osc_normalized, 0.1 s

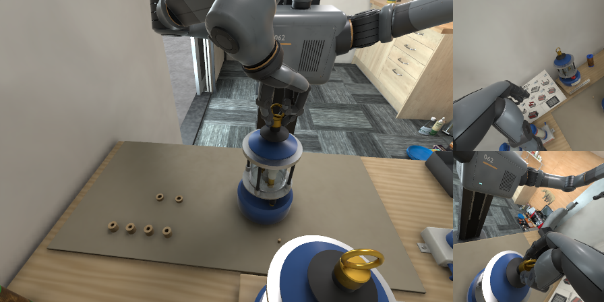R 551 -108 303, 0 -1 -100, -51 86 -1, 15, tips 17 32 123, 25 65 125, 6 61 124, -13 40 64. L 541 199 500, -1 0 -100, -100 0 1, 96, tips 17 13 122, 29 -106 123, 6 -107 125, -18 -107 121. Base. Camera 952 -176 562, -75 -7 -66, -8 100 -2

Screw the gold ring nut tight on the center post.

[0.002, 0.005, 0.000, 0.001, 0.001, -0.223, 1.00, 0.000, 0.000, 0.000, 0.000, 0.000, 0.000, 0.000, 0.000, 0.000, 0.000, 0.000, 0.000, 0.000, 0.000, 0.000, 0.000, 0.000, 0.000, -1.00, 0.000, 0.000, 0.000, 0.000, 0.000, 0.000, 0.000, 0.000, 0.000, 0.000, 0.000, 0.000, 0.000, 0.000, 0.000]
